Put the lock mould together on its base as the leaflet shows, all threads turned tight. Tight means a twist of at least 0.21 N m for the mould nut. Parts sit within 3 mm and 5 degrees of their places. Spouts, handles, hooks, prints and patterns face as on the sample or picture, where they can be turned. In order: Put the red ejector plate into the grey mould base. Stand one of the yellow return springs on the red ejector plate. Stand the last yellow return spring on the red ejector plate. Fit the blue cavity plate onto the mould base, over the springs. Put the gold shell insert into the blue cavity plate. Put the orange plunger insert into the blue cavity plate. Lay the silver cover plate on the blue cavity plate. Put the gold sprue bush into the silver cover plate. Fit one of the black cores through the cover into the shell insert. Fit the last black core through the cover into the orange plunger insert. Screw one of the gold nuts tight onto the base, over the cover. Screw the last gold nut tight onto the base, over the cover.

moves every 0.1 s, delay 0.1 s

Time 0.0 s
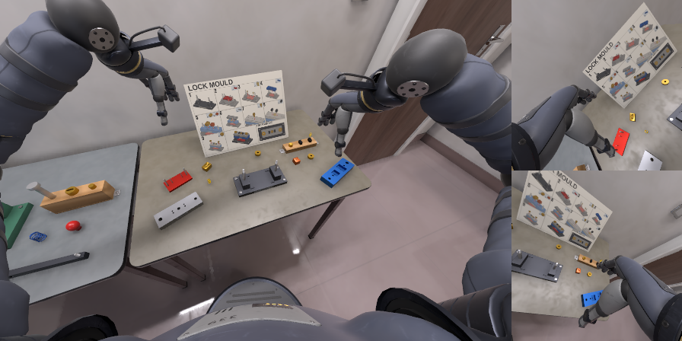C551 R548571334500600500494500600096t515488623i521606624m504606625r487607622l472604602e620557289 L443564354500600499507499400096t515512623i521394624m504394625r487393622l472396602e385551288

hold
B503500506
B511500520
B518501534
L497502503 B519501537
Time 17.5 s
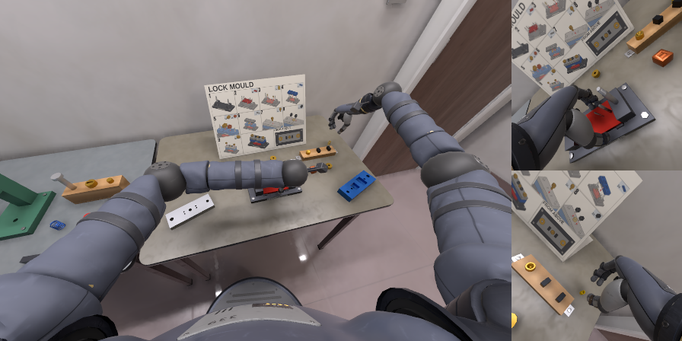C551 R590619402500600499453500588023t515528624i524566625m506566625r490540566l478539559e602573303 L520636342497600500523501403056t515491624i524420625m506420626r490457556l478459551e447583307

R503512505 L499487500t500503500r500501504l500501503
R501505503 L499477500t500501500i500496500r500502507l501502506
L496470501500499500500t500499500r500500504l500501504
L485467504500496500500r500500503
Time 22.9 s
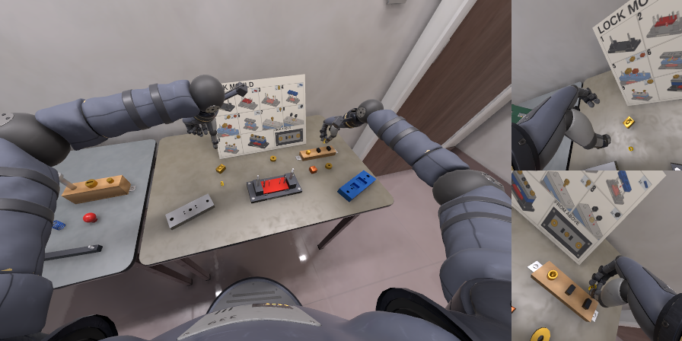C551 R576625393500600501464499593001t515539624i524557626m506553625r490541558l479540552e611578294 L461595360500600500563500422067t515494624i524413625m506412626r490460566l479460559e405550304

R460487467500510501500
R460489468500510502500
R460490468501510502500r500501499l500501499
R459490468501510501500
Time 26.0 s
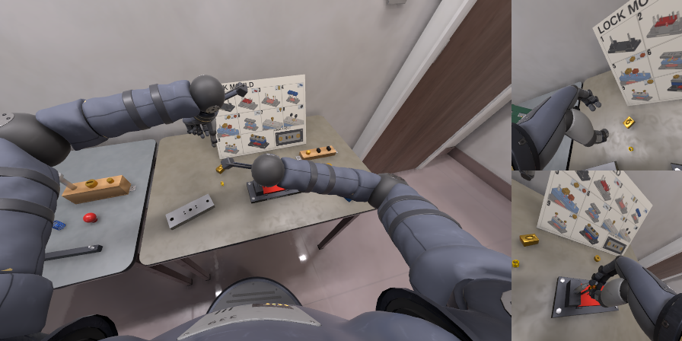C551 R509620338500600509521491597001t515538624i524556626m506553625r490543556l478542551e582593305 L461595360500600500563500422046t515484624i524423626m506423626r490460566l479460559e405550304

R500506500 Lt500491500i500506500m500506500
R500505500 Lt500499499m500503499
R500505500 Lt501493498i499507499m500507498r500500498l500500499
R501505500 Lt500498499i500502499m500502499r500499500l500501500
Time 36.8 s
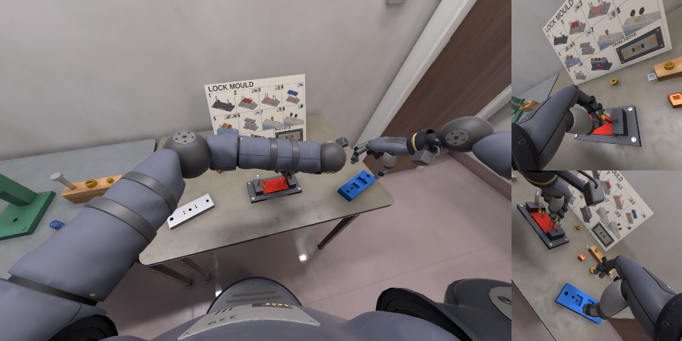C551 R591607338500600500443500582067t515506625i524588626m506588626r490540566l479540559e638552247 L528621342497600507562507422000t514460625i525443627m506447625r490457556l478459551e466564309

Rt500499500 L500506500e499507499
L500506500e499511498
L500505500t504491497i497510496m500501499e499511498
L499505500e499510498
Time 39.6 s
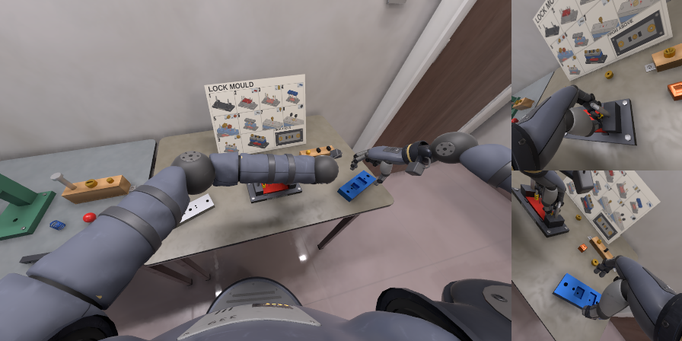C551 R597620340499600500443500582070t515504625i524589626m506589626r490540566l479540559e638554248 L528631342497600507562507422007t513462624i525438626m506443624r490457556l478459551e466575307

R506511501 L500482499r500501503l501501506
L500472499t504506500i499502499m500501500r500503504
L495466502500503500500t502501500m500503500r500502504l501501504
L484469505500511500500t500497500i500501500l500500502
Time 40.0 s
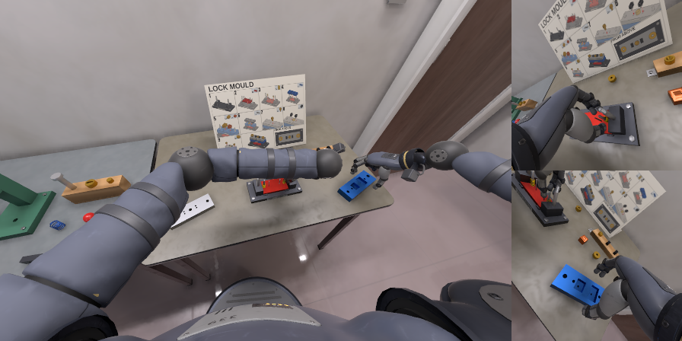C551 R600626341500600500444500583070t515504625i524589626m506589626r490540566l479540559e637556249 L528623342497600507562507422023t515473624i524436626m506434625r490459561l479461557e465572308

L472475509499519499500m500502500
L462481511498525499500t499497500r500499501e438483509
L457486512498529500500r500499501e428484503
L455490513498531500500e428486496
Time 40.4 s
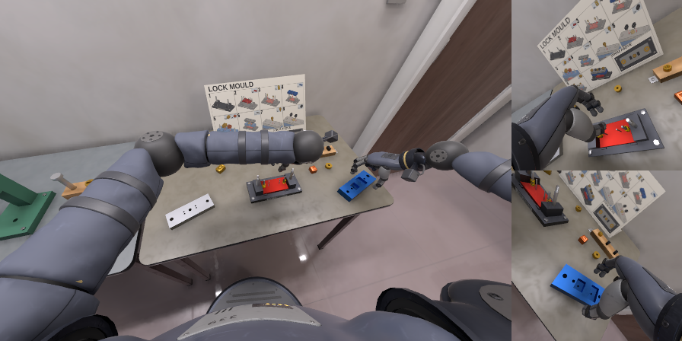C551 R600626341500600500444500583070t515504625i524589626m506589626r490540566l479540559e637556249 L517612346499600506540506408018t515470624i524437626m506437625r490460565l478461559e447564312

L455493513499531500500r500500501
R500500500 L454494513499531501500
L454495513498531501500
L454497514498531501500
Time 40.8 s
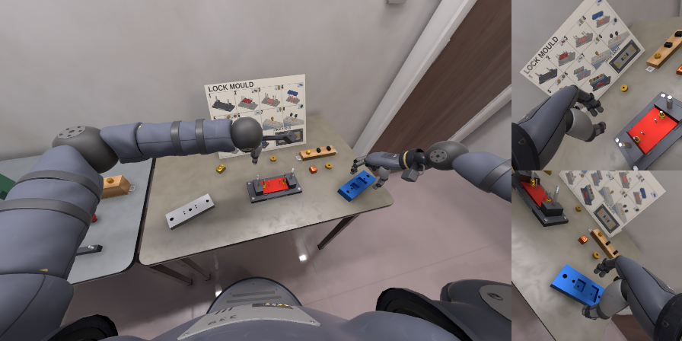C551 R600626341500600500444500583070t515504625i524589626m506589626r490540566l479540559e637556249 L497609351501600503493503400017t515470624i524437626m506437625r490460566l478461559e415560308

L455498514499530501500e454494474
L456498513499528501500e462494475
L462498511499522501500e473498480
L472499509500513500500e484500487
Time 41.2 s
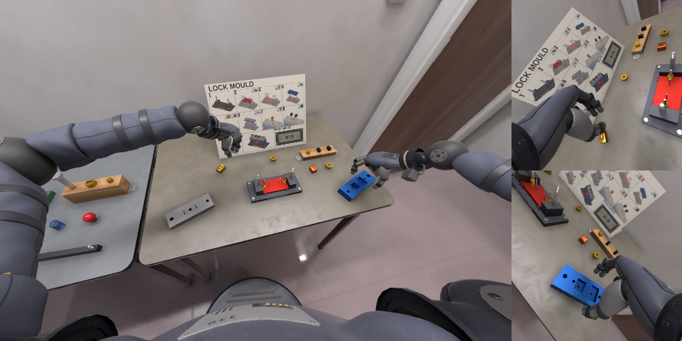C551 R600626341500600500444500583070t515504625i524589626m506589626r490540566l479540559e638556249 L477607357500600500450500413017t515470624i524437626m506437625r490460566l478461559e394557297

L483500505500506500500e492500493
L493500502e496498497
Le501499501
L500500500
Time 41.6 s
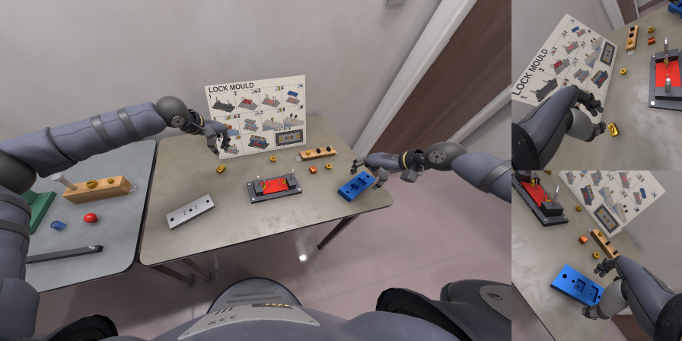C551 R600626341500600500444500583070t515504625i524589626m506589626r490540566l479540559e638556249 L469607360500600500440500420017t515470624i524437626m506437625r490460566l478461559e389557293

hold
R499503500
R499509502
R499516502
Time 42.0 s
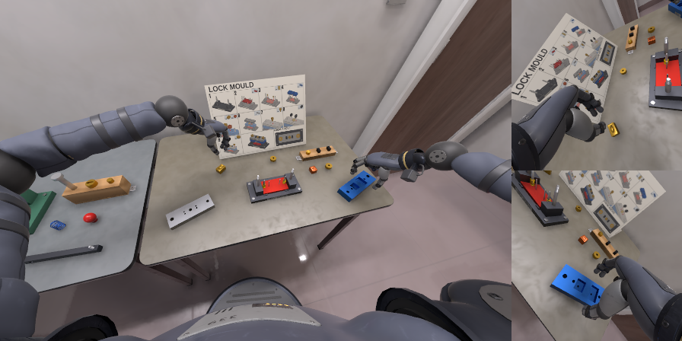C551 R600626341500600500444500583070t515504625i524589626m506589626r490540566l479540559e638556250 L469607360500600500440500420017t515470624i524437626m506437625r490460566l478461559e389558293

R499520502500499500500
R499521501
R500518500
R500513500
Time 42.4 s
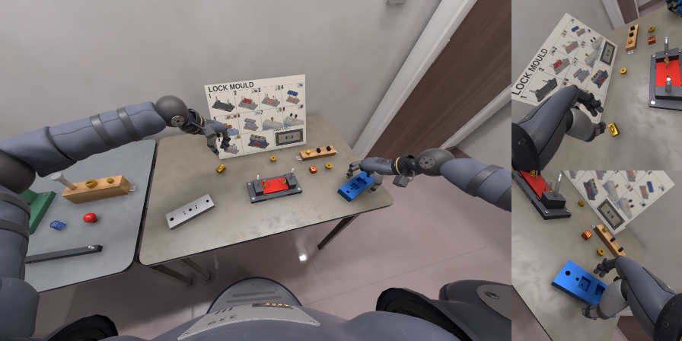C551 R599635342500600500443500582070t515504625i524589626m506589626r490540566l479540559e637560252 L469607360500600500440500420017t515470624i524437626m506437625r490460566l478461559e389557293

R500506500
hold
hold
Rt500504500i500496500m500495500
hold
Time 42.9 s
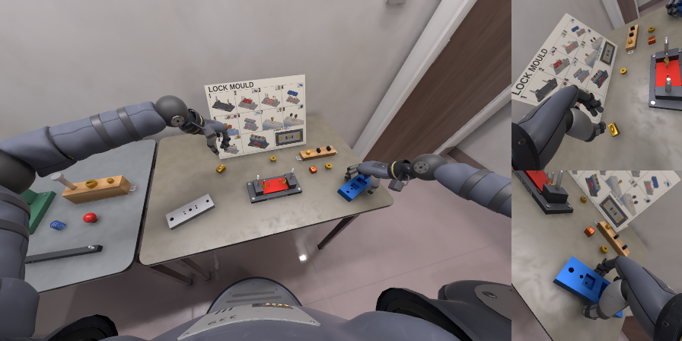C551 R599638342500600500443500582070t515504625i524589626m506589626r490540566l479540559e637561253 L469607360500600500440500420017t515470624i524437626m506437625r490460566l478461559e389557293

Rm500495500
Rt500503500i500496500m500495500
Rt500503500i500496500m500495500
Rt500503500i500496500m500495500
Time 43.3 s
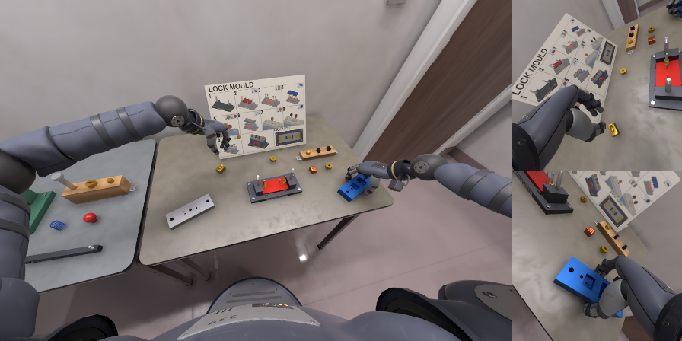C551 R599638342500600500443500582061t515508625i524585626m506583626r490540566l479540559e637561253 L469607360500600500440500420017t515470624i524437626m506437625r490460566l478461559e389558293

Rt500504500i500495500m500500499
hold
Rt500504500i500500499m500501500
Ri500498500m500498500
Rt501517498i499490499m500490499r500500498l500500499
Rt502531493i499482498m499484496r500500497l500500497
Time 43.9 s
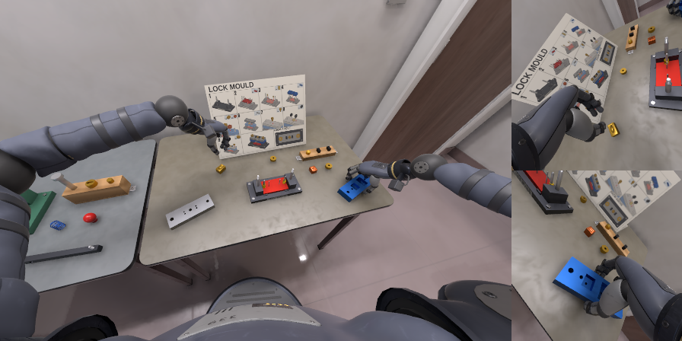C551 R599638342500600500443500582053t515513625i524581625m506581625r490540566l479540559e637561253 L469607360500600500440500420017t515470624i524437626m506437625r490460566l478461559e389558293

R500497500t503537490i498479496m499481495
R500490500r500500497l501500497
R498482501500499500500t503538488i498478495m500480494r500500497
R492474500501495500500l501501498
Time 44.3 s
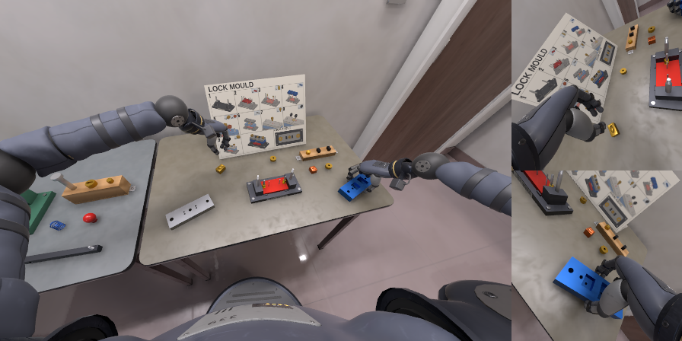C551 R599636342500600500443500582050t516515625i523580625m506579625r490540562l479540556e636560252 L469607360500600500440500420017t515470624i524437626m506437625r490460566l478461559e389557293

R484470499500489500500r500500497l500500498
R476472499500479500500
R471478500500470500500r500501497l500500498
R470482500500467501500e493513524
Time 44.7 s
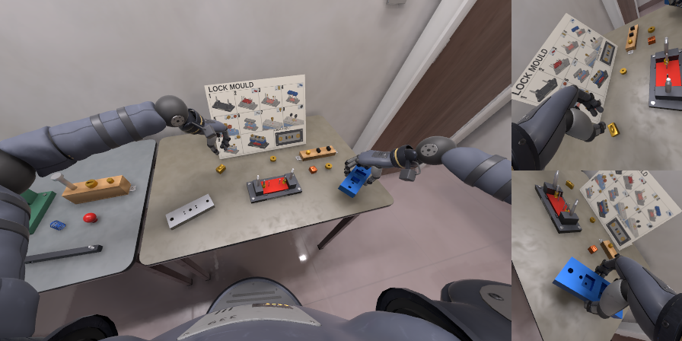C551 R591625342501600500425500566050t516514624i524579625m507579625r490540559l479540554e637560254 L469607360500600500440500420017t515470624i524437626m506437625r490460566l478461559e389557293

R470483500500467501500e491513527
R469484499500467500500r499501499l500501499e488514531
R468485499500467500500e485515534
R468486500500467500500e482514536
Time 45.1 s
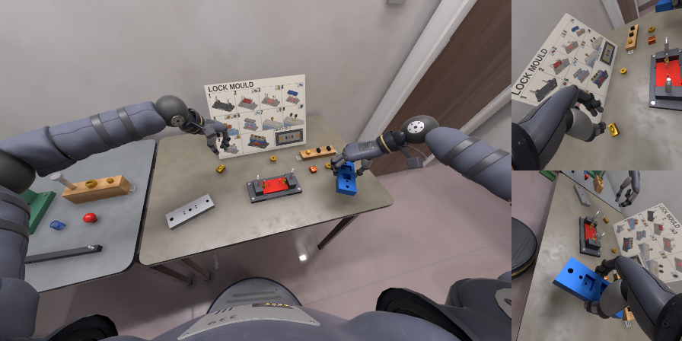C551 R578618342500600500402500521050t515514624i524579625m507579625r490541557l479541552e633566265 L469607360500600500440500420017t515470624i524437626m506437625r490460566l478461559e389557293

R468487499500468500500r500501499l500501499e479512537
R467487499500468500500e477509536
R467488499500467500500e473507538
R467489499500467500500e470505538
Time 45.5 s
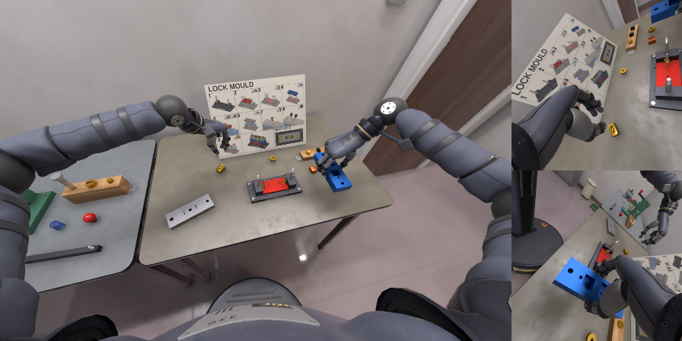C551 R564613341500600501404500471050t515514624i524579625m507579625r490542556l478542551e624571281 L469607360500600500440500420017t515470624i524437626m506437625r490460566l478461559e389557293

R467489499500467500500e468503536
R467489499500468499500e465501535
R467490499500468499500e463497534
R466491499499467500500e464489531
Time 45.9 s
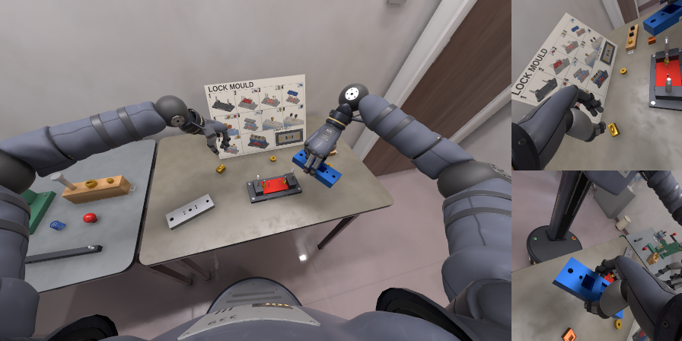C551 R549609341500600500431500428050t515514624i524579625m507579625r490542556l478542551e610573297 L469607360500600500440500420017t515470624i524437626m506437625r490460566l478461559e389557293

R466492499500467500500e464478530
R467492499500468500500e464474526
R468493498500468500500e463472523
R468495498500467500500e461470520
